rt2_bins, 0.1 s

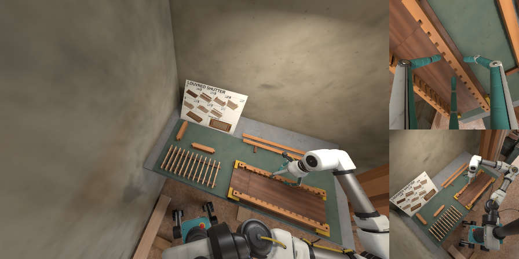R 280 -519 93, -1 2 -100, -12 -99 -2, 68, tips 0 -46 199, 30 17 200, -36 20 200. Base. Camera 226 3 914, 48 -12 -87, -21 -98 1

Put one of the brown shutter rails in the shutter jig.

0 140 145 129 128 128 105 150 128 129 128 128 128 128 128 128 128 128 128 128
